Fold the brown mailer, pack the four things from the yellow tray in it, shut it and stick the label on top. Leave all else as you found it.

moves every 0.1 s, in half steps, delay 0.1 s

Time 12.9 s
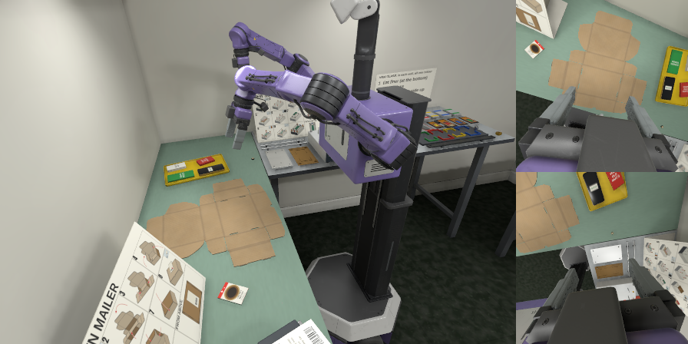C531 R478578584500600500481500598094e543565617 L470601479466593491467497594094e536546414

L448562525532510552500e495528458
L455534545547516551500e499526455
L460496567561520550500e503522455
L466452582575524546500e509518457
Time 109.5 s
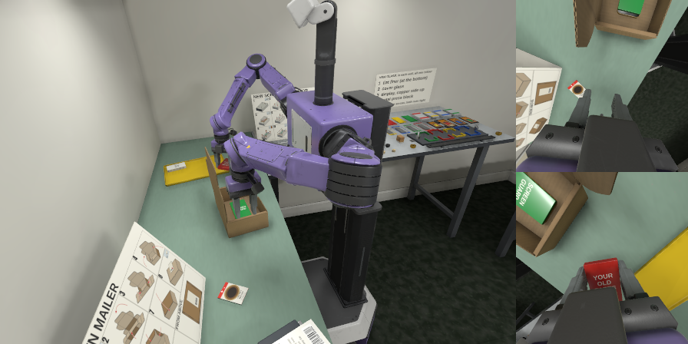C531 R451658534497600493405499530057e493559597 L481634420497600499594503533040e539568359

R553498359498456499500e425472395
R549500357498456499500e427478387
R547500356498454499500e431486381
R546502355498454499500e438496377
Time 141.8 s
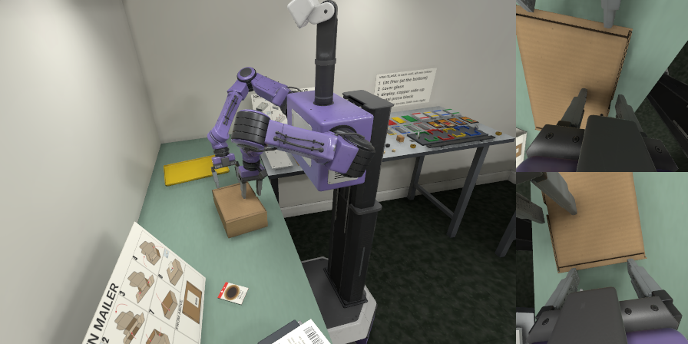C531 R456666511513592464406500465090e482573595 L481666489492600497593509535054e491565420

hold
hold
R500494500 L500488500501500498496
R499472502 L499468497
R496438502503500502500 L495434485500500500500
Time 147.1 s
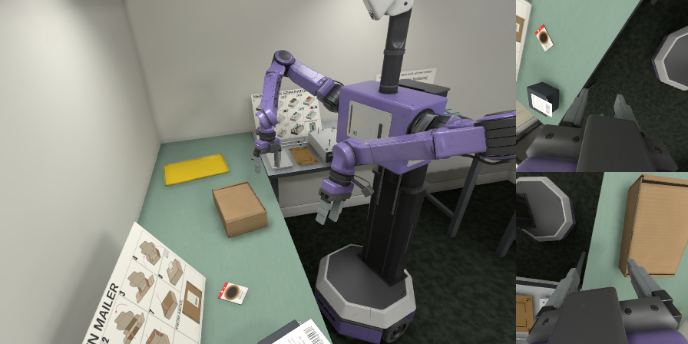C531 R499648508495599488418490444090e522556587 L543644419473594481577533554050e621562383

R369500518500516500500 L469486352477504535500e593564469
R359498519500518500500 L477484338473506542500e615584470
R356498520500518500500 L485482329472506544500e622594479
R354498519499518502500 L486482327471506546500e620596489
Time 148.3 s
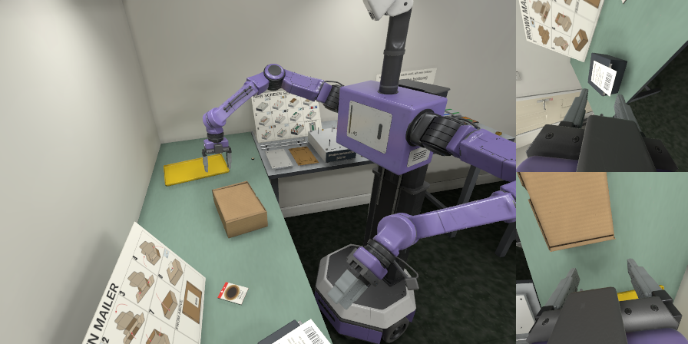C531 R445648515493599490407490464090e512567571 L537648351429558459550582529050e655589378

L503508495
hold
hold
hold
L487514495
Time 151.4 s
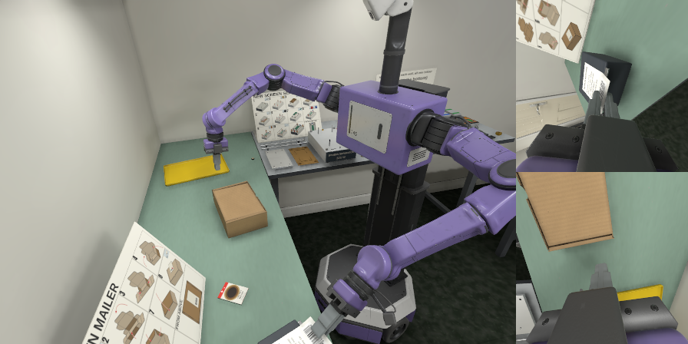C531 R445647515493599490407489465000e511567571 L524663343429557459550582529010e633587375

hold
hold
L505506503
L505500503
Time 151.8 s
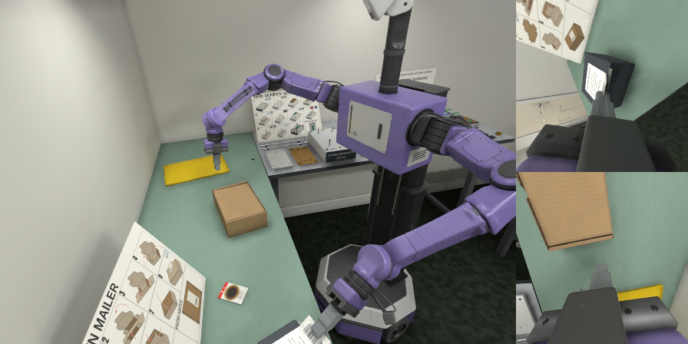C531 R445647516493599490407489465000e511567571 L523662342428556458548583528000e633587375

L509482505
L512458507
L517414510
L515380518
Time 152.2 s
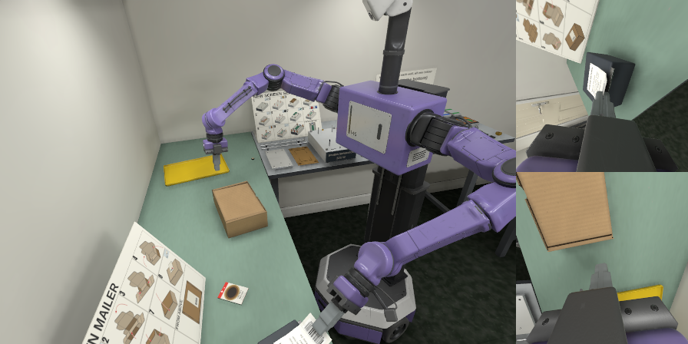C531 R445648515493599490407490465000e511567571 L524660343429557459549582529000e635585375

L499376546500502500500
L479392578500504500500
L458428615
R500500500 L442462638500504500500
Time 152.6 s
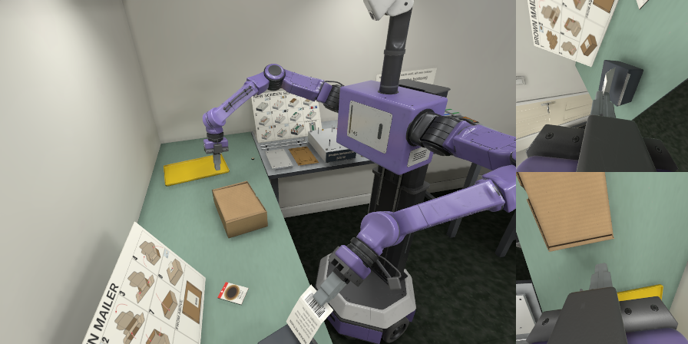C531 R445647515493599490407489465000e511567571 L524640351429557459549582528000e641578376

L432486650500506500500
L428498655
L427502656500506500500e388472520
L427502656500506500500e381476530
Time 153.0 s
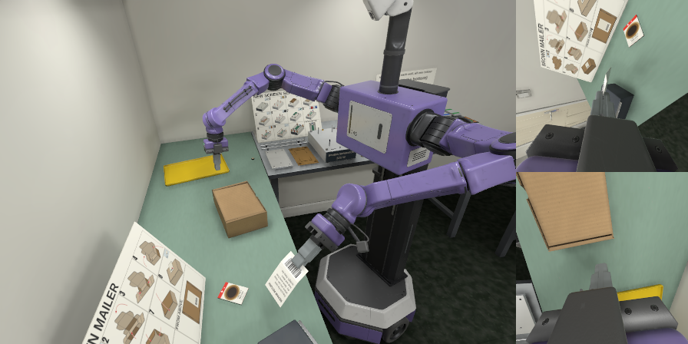C531 R445647515493599490407489465000e511567571 L513637374428557461550582527000e630572378

L427504659500506500500e378478537
L426502658500506500500e374480549
Re498506503 L426502658500506500500e374484560
L427502656500506500500e378490570
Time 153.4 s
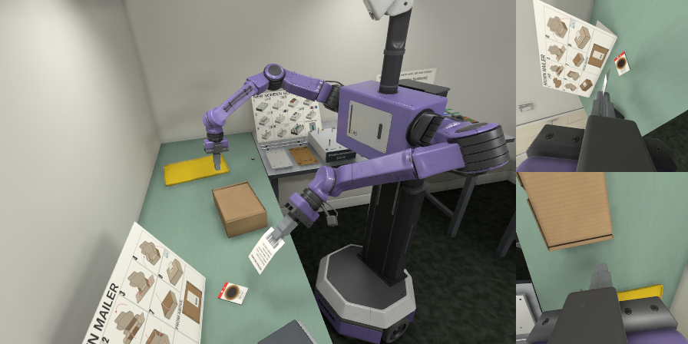C531 R445647515493599490407489465000e511567571 L501637399427557463551582525000e610568383

L428502657502506501500e382496579
L428502657502506501500e388500587
L428502657502506501500e393506595
L428502657500506500500e400514603
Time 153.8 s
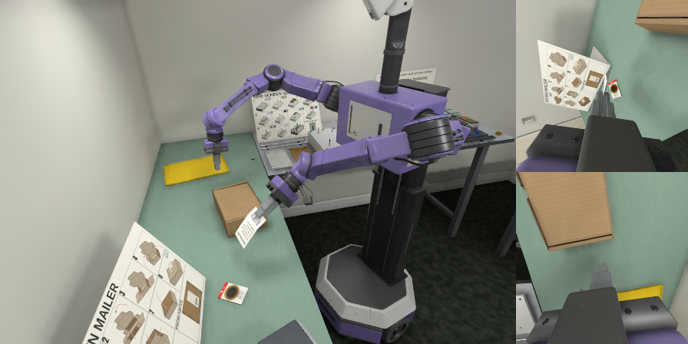C531 R445647515493599490407489465000e511568572 L489638424426557465552582524000e591567395

L428502657500506500500e408520609
L428502657500506500500e416526615
L428502657500506500500e425532620
L428500657500506500500e435536626
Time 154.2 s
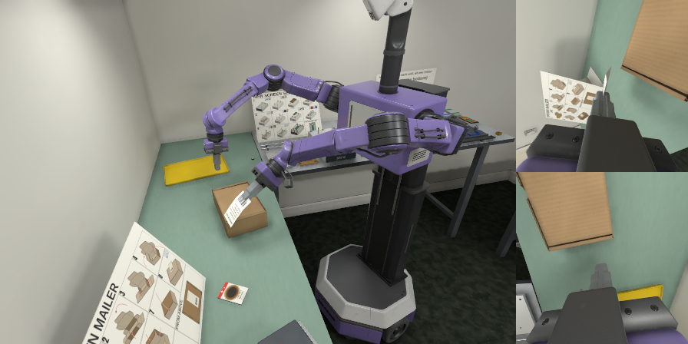C531 R445647515493599490407489465000e511568572 L477638449425557467553582523000e575570412

L429502656500506500500e444546632
L432504650502506501500e454554633
L452514632501506503500e469550616
L477528607e479548595
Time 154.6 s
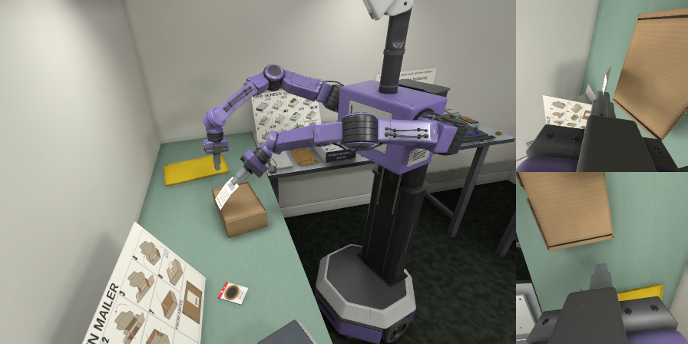C531 R445647515493599490407489465000e511568572 L466639473424558469554582522000e565577433

L508544574499504502500e488542556
R502500497 L530556548e495544516
R507502483 L541562529e498540496
R513506466 L543562521e499534495
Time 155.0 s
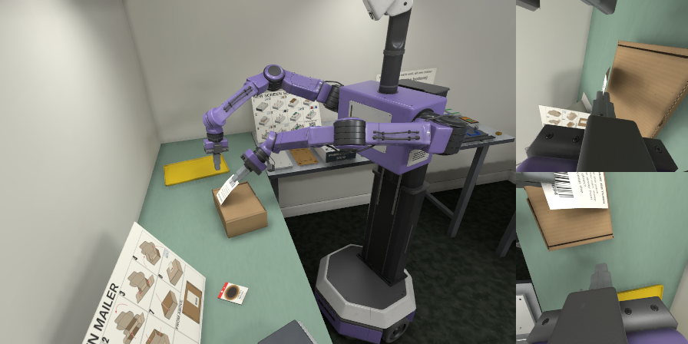C531 R445647515493599490407489465000e511568572 L467646486424557470554582520000e562584445

R524512435 L539560513e498540492
R534518411 L534558513
R541522392 L527554509e500542496
R543528384 L520548505e500536500
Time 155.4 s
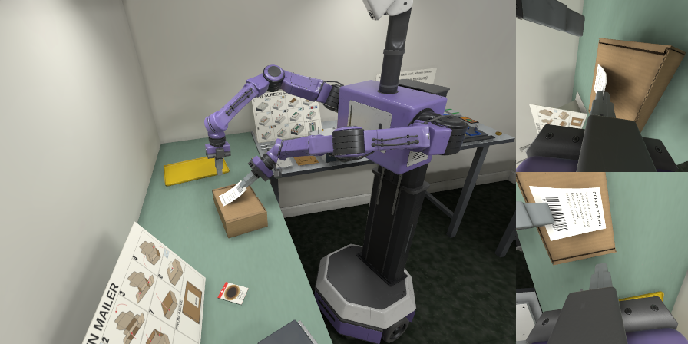C531 R449649505493599490407490465000e511567567 L473656489423557471553582520000e562590443

R544540386 L512532503
R539552398
R532558422
R521558448 L502502501
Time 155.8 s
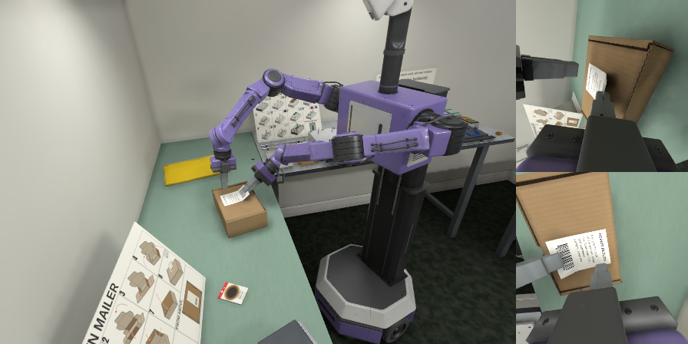C531 R455655490493599490407490465000e510569554 L475661489423557471553582520000e562595444

R513554470
R505546487
R502530497
R502516501
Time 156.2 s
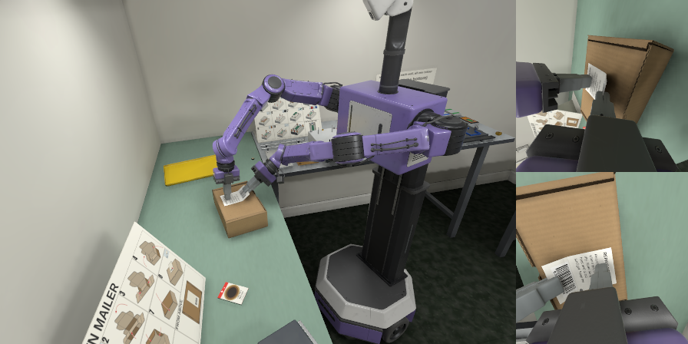C531 R457664483493599490407490465000e509573548 L475661489423557471553582520000e562595444

R502510501
hold
hold
L500500500501500498512
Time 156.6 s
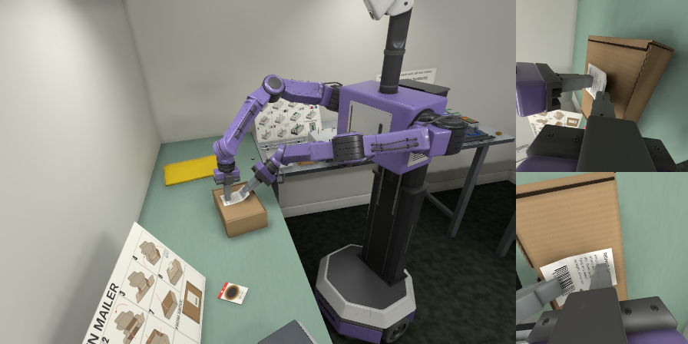C531 R457665483492599490407489465000e509574547 L475661489423557471553582520000e562595444

hold
hold
hold
L503498499
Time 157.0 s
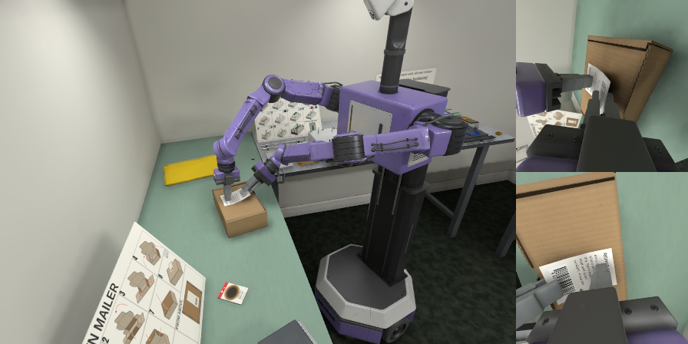C531 R457665483492599490407489465000e509574547 L475661489423557471554582520012e562595444

L516488505
L533478503
Re500502500 L551470477503500490500e506464443
R502508501e497508505 L563466440506500482500e515452407
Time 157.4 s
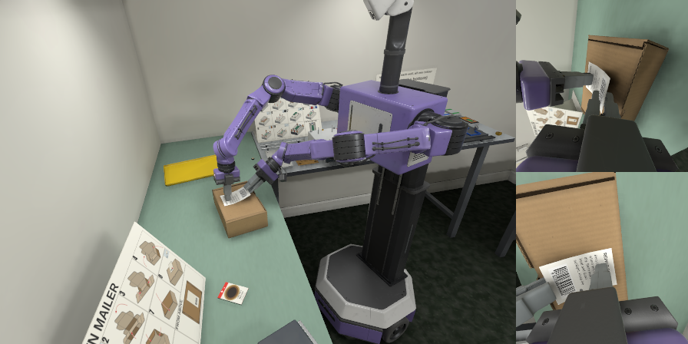C531 R457665483492599490407489465000e509574547 L478659490424558471554582520012e562593442

R503498502 L565466401511500474500e528446377
R511488504 L562470379511500469500e541446367
R534486513 L551470370514498464500e553456366
R553490520 L543470368514498460500e558468378
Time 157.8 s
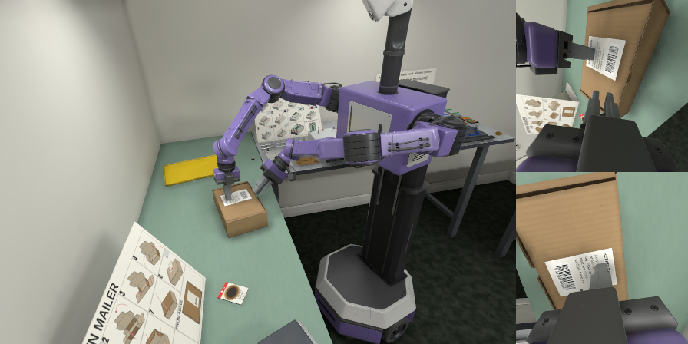C531 R458664483492599490407489465000e509574548 L488654475432569474564573524012e565585426

R551506520 L534468367516500456500e563476389
R536522514 L527468363517500455500e565482401
R518524508 L522468360518500453500e564486415
L518468362517500455500e557492431
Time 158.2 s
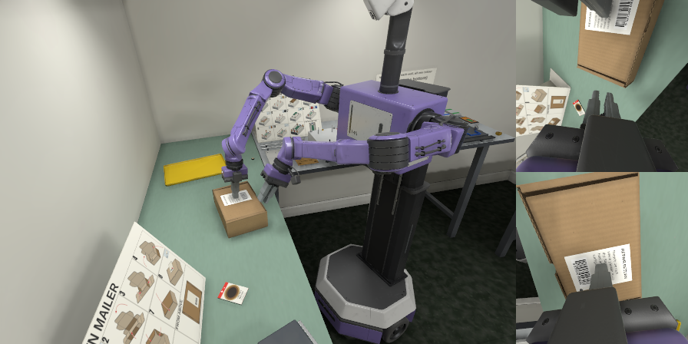C531 R465665486492599489407489465000e509569553 L494649454450585481579553530012e575581407

L516472382516500461500e547496448
R505510503 L513478410513500470500e531500467
R508500502 L508486447
R515488506 L504492474503500490500
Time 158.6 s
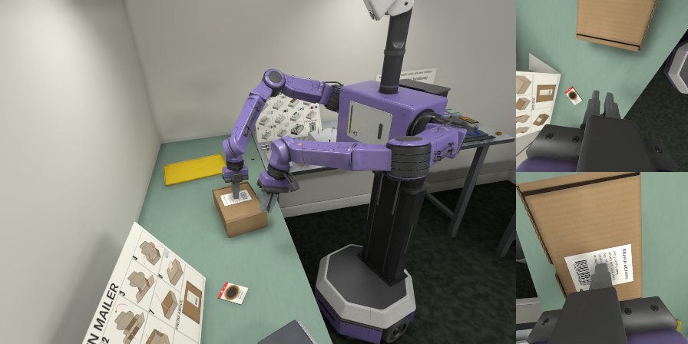C531 R465665486491599490407488465000e510569553 L496645437467594488587535533012e583580398

R536486514
R552488519
R552506519
R536522514
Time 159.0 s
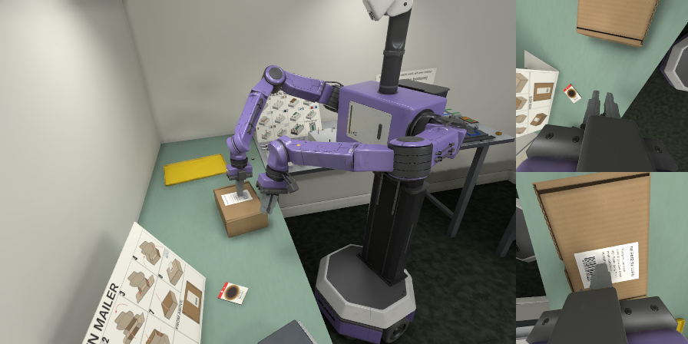C531 R471664488492599489407489465000e511566555 L496644433471595489589531534012e584580397

R519524507
hold
hold
R503510502
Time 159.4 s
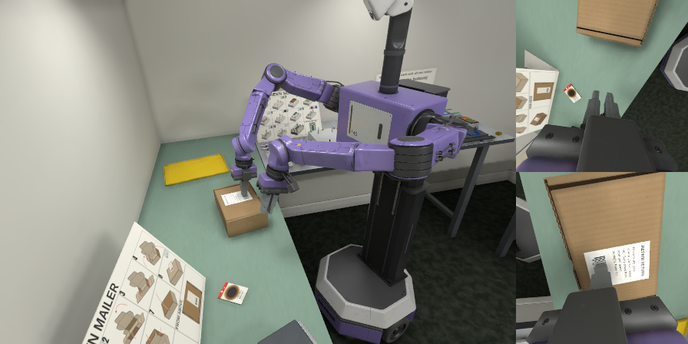C531 R474665489492599489407488465000e511564556 L497644433471595489589531534012e584580397

R503500502
R503486502
R503470502
R500458500
R500464500
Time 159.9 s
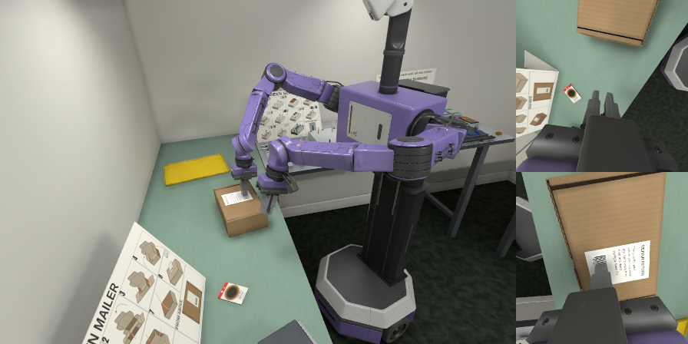C531 R474664489492599490407489465000e512563557 L496644433471595489589531534012e584580397

R501480498
hold
hold
hold
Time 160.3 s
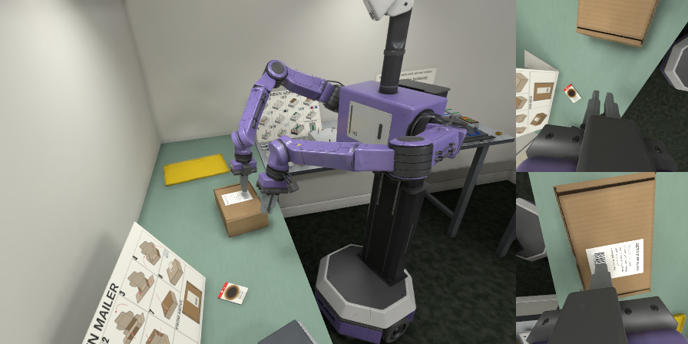C531 R474659489493599490407489465000e513561558 L496644433471595489589531534012e584580397

hold
R497484512500500500540 L501500498500500500540
R491466527500500500540 L501500498500500500540
R478448557500500500540e512484563 L500500500500500500540
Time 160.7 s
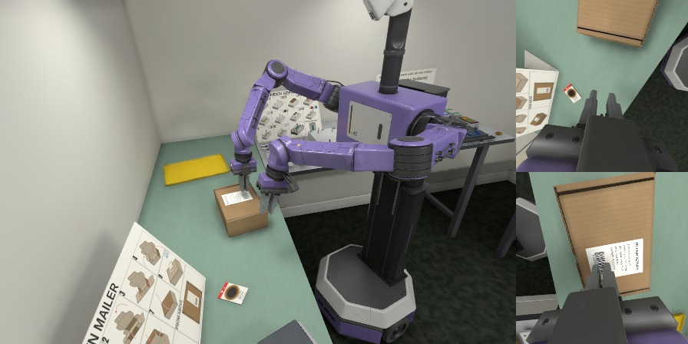C531 R474659489493599490407489465009e513561558 L496644433471595489589531534020e584580397

R468438586500500500540e516486584 L501500503500500500530
R463440610500500500531e520492600 L501500503
R459444625e527496604
R457448628e529504601
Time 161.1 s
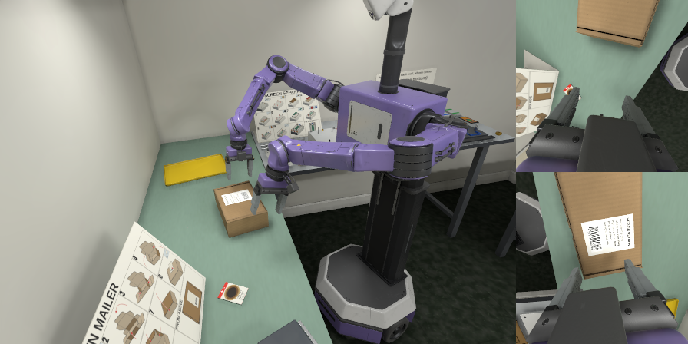C531 R469649503492599489407489465080e515559570 L496644433471595489589531534080e584580397

R458452626
R463460606
R472470583
R483482553
